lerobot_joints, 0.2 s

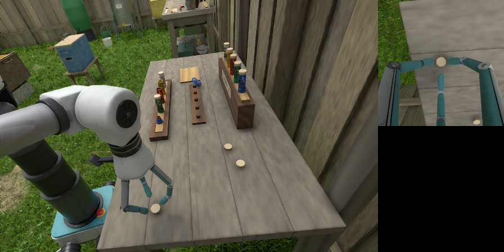R joints 57 73 -81 122 69 -76 7, 433 -363 849, 0 0 -100, 71 70 0, 37, tips 0 -25 200, 21 13 200, -22 12 199. Torso joints 427. Base. Camera 517 -665 1316, 11 77 -63, 96 -24 -12
{"j1.pos": 56.8, "j2.pos": 73.4, "j3.pos": -81.1, "j4.pos": 122.4, "j5.pos": 68.8, "j6.pos": -75.9, "j7.pos": 6.6, "grip.pos": 21, "thumb_x.pos": 0.0, "thumb_y.pos": -25.2, "thumb_z.pos": 199.8, "index_x.pos": 21.5, "index_y.pos": 12.6, "index_z.pos": 199.9, "middle_x.pos": -21.6, "middle_y.pos": 12.4, "middle_z.pos": 199.4, "t1.pos": 427.0, "forward.pos": 0.0, "left.pos": 0.0, "turn_left.pos": 0.0}

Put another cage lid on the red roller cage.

{"j1.pos": 54.6, "j2.pos": 72.1, "j3.pos": -82.2, "j4.pos": 120.2, "j5.pos": 66.4, "j6.pos": -73.3, "j7.pos": 6.6, "grip.pos": 21, "thumb_x.pos": 0.0, "thumb_y.pos": -25.2, "thumb_z.pos": 199.7, "index_x.pos": 21.5, "index_y.pos": 12.8, "index_z.pos": 199.9, "middle_x.pos": -21.8, "middle_y.pos": 12.3, "middle_z.pos": 199.4, "t1.pos": 427.0, "forward.pos": 0.0, "left.pos": 0.1, "turn_left.pos": 0.0}
